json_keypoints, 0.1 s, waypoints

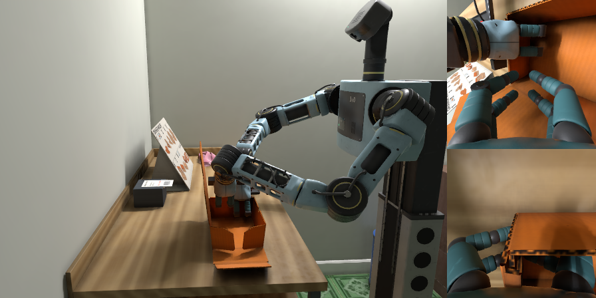R 460 -36 -4, 0 -1 -100, -3 100 -1, 8, tips 19 -15 107, 19 10 106, -19 10 106, -19 -15 106. L 523 40 108, 3 -71 -71, -2 71 -71, 15, tips 18 20 131, 19 -12 129, -19 -13 129, -19 19 131. Base. Camera 555 1059 490, -3 -98 -22, -100 4 -1
{"right": {"points": [460.1, -34.5, 115.8, 460.8, -49.9, -4.1, 459.9, -21.6, -4.3], "thumb": [18.5, -14.6, 106.8], "index": [18.6, 9.9, 105.6], "middle": [-18.6, 9.9, 105.7], "ring": [-18.6, -14.6, 106.0]}, "left": {"points": [519.0, 124.4, 192.4, 522.1, 52.1, 95.1, 522.9, 27.0, 120.2], "thumb": [18.2, 19.7, 130.9], "index": [18.6, -11.9, 129.2], "middle": [-18.6, -12.9, 129.0], "ring": [-18.6, 19.1, 130.6]}, "base": [0.0, 0.0, 0.000]}

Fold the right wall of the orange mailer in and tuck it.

{"right": {"points": [459.9, -37.3, 109.0, 460.8, -50.3, -11.1, 459.9, -22.2, -10.8], "thumb": [18.5, -14.4, 106.7], "index": [18.6, 9.7, 105.4], "middle": [-18.6, 9.8, 105.6], "ring": [-18.6, -13.2, 105.2]}, "left": {"points": [519.4, 145.2, 202.2, 521.4, 76.1, 101.8, 522.1, 45.7, 131.8], "thumb": [18.2, 19.9, 131.0], "index": [18.6, -18.4, 130.6], "middle": [-18.6, -18.9, 130.5], "ring": [-18.6, 19.4, 130.7]}, "base": [0.1, 0.5, 0.001]}
